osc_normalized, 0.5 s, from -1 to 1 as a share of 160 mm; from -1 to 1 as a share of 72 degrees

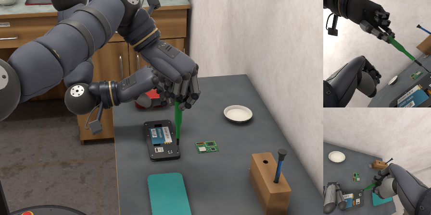R 492 -149 1024, 4 -2 -100, 94 -34 4, 7, tips 16 34 124, 24 54 126, 7 57 125, -10 43 56, -22 42 51. L 485 -37 961, 84 25 -49, -51 3 -86, 0, tips 21 -44 80, 18 -48 125, 6 -43 74, -10 -40 67, -22 -39 60. Base. Camera 509 -868 1489, -6 83 -56, 100 7 -1

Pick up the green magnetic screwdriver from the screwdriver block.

[0.001, 0.005, -0.016, 0.000, 0.000, 0.000, 1.00, 0.000, 0.000, 0.000, 0.000, 0.000, 0.000, 0.000, 0.000, 0.000, 0.000, 0.000, 0.000, 0.000, 0.000, 0.000, 0.000, 0.000, 0.000, 0.000, 0.000, 0.000, 1.00, 0.000, 0.000, 0.000, 0.000, 0.000, 0.000, 0.000, 0.000, 0.000, 0.000, 0.000, 0.000, 0.000, 0.000, 0.000, 0.000, 0.000, 0.000]
